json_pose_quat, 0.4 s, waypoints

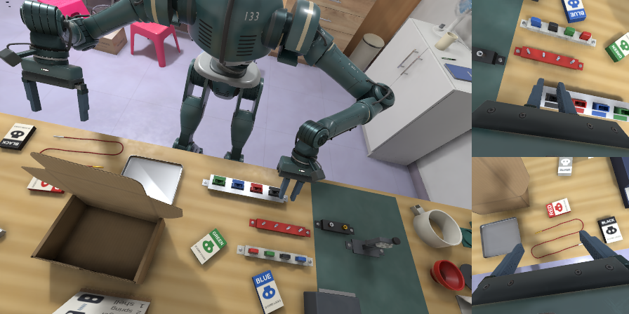R 458 -358 181, 50 4 -87, 7 -100 0, 110. L 482 306 82, 50 3 -86, 6 -100 0, 26. Base. Camera 776 89 676, -54 5 -84, -19 97 18
{"right": {"position": [0.458, -0.358, 0.181], "rotation": [0.010, -0.966, -0.032, -0.257], "gripper": 0.110}, "left": {"position": [0.482, 0.306, 0.082], "rotation": [0.009, -0.965, -0.030, -0.260], "gripper": 0.026}, "base": [0.000, 0.000, 0.000]}

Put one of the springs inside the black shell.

{"left": {"position": [0.546, 0.369, 0.074], "rotation": [0.012, -0.966, -0.030, -0.255], "gripper": 0.018}}
